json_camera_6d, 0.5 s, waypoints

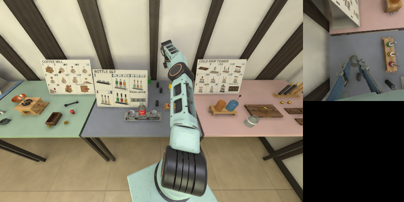R 184 -199 961, 29 59 75, 20 73 -65, 25. Base. Camera 731, 0 -67 -74
{"arm": {"position": [0.184, -0.199, 0.961], "rotation": [0.936, -0.342, -0.089, 0.204, 0.728, -0.655], "gripper": 0.025}, "base": [0.000, 0.000, 0.000]}

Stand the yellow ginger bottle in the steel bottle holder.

{"arm": {"position": [0.182, -0.209, 0.947], "rotation": [0.930, -0.362, -0.069, 0.233, 0.724, -0.650], "gripper": 0.012}, "base": [0.000, 0.000, 0.000]}
